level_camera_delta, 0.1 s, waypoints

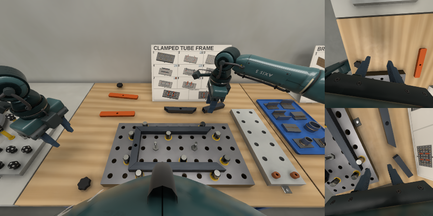R 206 385 399, -1 100 0, 14 0 99, 48. L -332 364 232, 0 100 1, 28 -1 96, 48. Base. Head 0 45. Camera 1350, 0 71 71, 100 0 0

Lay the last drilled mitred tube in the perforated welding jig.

R427511548501496500500 L451493498500476500500 B500500500 E500500
